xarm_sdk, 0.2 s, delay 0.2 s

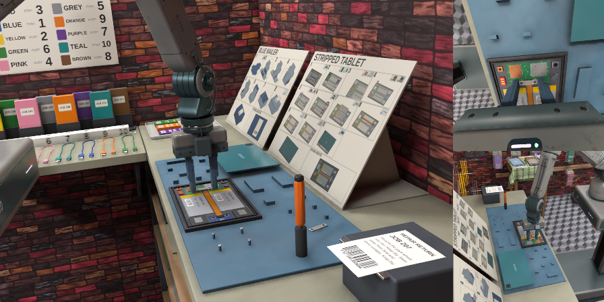R 508 159 25, 0 0 -100, 100 6 0, 36. Base. Camera 406 -747 359, 17 95 -28, 98 -19 -8
arm.set_servo_cartesian([507.9, 158.8, 25.4, -179.9, 0.1, 93.5])
arm.set_gripper_position(277)
base.move(0.0, 0.0, 0.0)

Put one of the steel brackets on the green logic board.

arm.set_servo_cartesian([509.0, 158.8, 23.3, -179.9, 0.1, 93.5])
arm.set_gripper_position(261)
